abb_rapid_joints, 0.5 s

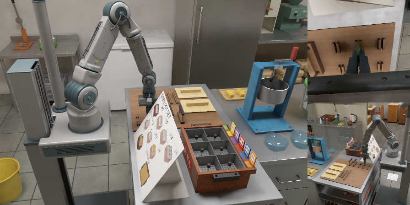R joints -41 30 -20 135 33 19 83, 380 139 71, 0 0 -100, -100 2 0, 3. Torso joints 605. Base. Camera 228 -1004 859, 13 84 -52, 99 -15 1
MoveAbsJ [-40.8,30.2,-19.8,135.3,33.1,18.7,83.1], vmax, fine, tool0;
g_MoveTo 2.9;
Set_torso [605.1];
Set_base [0.0,0.0,0.0];

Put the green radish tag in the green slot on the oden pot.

MoveAbsJ [-51.5,20.3,-32.8,131.8,20.9,32.6,93.7], vmax, fine, tool0;
g_MoveTo 0.0;
Set_base [0.1,0.0,0.0];
